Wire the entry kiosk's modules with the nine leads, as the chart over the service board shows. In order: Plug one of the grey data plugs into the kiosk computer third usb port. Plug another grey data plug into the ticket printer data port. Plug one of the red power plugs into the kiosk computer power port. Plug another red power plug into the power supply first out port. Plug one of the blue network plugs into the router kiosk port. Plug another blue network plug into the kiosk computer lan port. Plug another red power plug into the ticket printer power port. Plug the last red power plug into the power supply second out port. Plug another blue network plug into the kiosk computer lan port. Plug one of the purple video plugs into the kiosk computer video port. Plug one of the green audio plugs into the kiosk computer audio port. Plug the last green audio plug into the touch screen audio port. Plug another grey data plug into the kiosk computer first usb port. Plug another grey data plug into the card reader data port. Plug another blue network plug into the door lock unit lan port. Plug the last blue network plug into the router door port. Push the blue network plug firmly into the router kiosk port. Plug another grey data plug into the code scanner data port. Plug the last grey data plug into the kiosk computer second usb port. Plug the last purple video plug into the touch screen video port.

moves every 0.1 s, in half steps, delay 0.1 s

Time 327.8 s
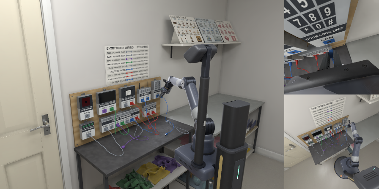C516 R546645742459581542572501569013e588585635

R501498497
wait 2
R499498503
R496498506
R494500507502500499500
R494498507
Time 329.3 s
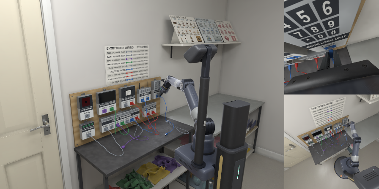C516 R542645746460581542573500569013e586591640

R490500508
R487500512
R486500514
R486500514
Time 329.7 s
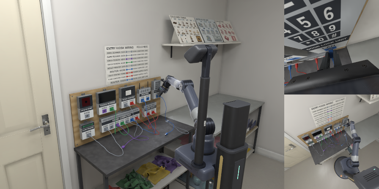C516 R541644748461582542572500569013e585594642

R484500515
R482500518
R498502501501500502500
R498502501503500503500
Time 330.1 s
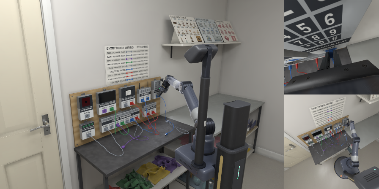C516 R541644748461583540572500569013e585595642

hold
hold
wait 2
R497500499503500503500
R500500496
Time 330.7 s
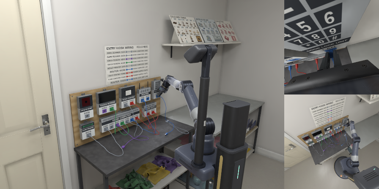C516 R541644748460582541572500569013e585593641

hold
hold
R500500496500500500511
hold
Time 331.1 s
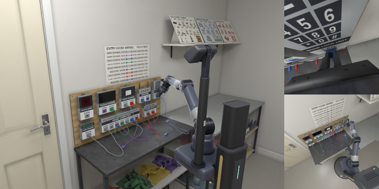C516 R541645748460581543573500569013e585592640

hold
hold
hold
hold
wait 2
